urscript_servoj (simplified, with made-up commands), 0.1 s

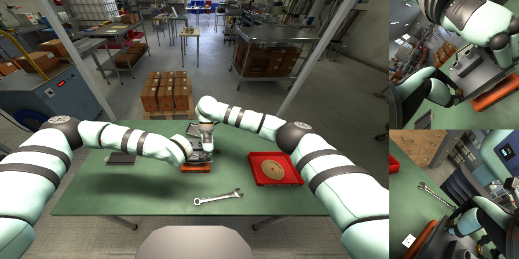R joints 75 27 -68 73 155 -131 -67, 418 -55 120, 1 -1 -100, -100 4 -1, 6, tips 13 26 104, 13 52 105, 5 37 61. L joints 78 39 -83 121 77 -114 146, 419 51 121, 0 0 -100, -99 -14 0, 6, tips 13 -26 104, 13 -53 106, 5 -37 62. Torso joints 290. Base. Head 0 42. Camera 118 0 599, 69 0 -73, 0 -100 0
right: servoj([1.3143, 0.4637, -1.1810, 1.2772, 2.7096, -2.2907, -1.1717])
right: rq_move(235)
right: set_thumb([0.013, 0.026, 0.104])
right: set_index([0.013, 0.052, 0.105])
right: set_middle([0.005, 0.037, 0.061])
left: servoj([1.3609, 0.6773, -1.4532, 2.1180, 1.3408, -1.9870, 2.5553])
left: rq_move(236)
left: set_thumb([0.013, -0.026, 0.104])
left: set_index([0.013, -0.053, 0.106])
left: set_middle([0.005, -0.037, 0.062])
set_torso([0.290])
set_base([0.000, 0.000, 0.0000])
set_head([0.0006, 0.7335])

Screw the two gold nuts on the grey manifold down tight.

right: servoj([1.2825, 0.4980, -1.1461, 1.3107, 2.6572, -2.1877, -1.1044])
right: rq_move(255)
right: set_thumb([0.014, 0.040, 0.100])
right: set_index([0.015, 0.038, 0.100])
right: set_middle([0.005, 0.037, 0.059])
left: servoj([1.3355, 0.7305, -1.4359, 2.1485, 1.2282, -1.8308, 2.3122])
left: rq_move(255)
left: set_thumb([0.014, -0.040, 0.099])
left: set_index([0.015, -0.038, 0.100])
left: set_middle([0.005, -0.037, 0.059])
set_base([0.000, 0.000, -0.0001])
